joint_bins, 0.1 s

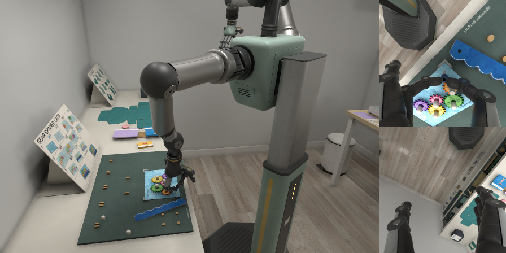R joints -33 147 29 78 -81 48 24, 557 -404 487, 0 0 -100, 0 100 0, 126, tips 0 -75 145, 23 74 147, 0 74 147, -23 74 147. L joints 57 103 -119 132 -32 -27 16, 150 415 40, 0 -5 -100, -10 99 -5, 7, tips 0 16 129, 23 -87 141, 0 -9 131, -23 -94 137. Torso joints 830. Base. Camera -521 987 744, 65 -63 -42, -69 -72 1

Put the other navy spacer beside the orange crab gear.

128 128 128 128 128 128 128 255 128 128 128 128 128 128 128 128 128 128 128 128 128 127 127 127 130 128 128 0 128 128 128 128 128 128 128 128 128 128 128 128 128 128 128 128
